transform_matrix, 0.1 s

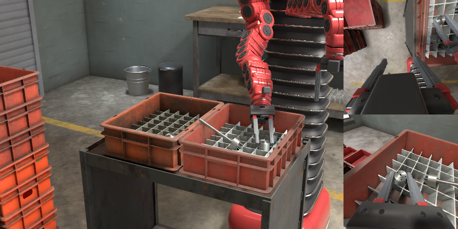R 749 124 877, 77 35 -53, 42 -91 0, 35. L 646 301 1017, 0 0 -100, 0 -100 0, 80. Camera 2068 532 1493, -81 -46 -36, -49 87 -2
right matrix: 0.483 0.419 0.769 0.749 0.222 -0.908 0.355 0.124 0.847 0.000 -0.532 0.877; gripper: 0.035
left matrix: 1.000 -0.001 -0.003 0.646 -0.001 -1.000 0.000 0.301 -0.003 0.000 -1.000 1.017; gripper: 0.080

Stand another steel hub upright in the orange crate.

right matrix: 0.479 0.421 0.770 0.750 0.222 -0.907 0.358 0.125 0.849 0.000 -0.528 0.905; gripper: 0.020
left matrix: 1.000 -0.001 -0.001 0.646 -0.001 -1.000 0.000 0.301 -0.001 0.000 -1.000 1.017
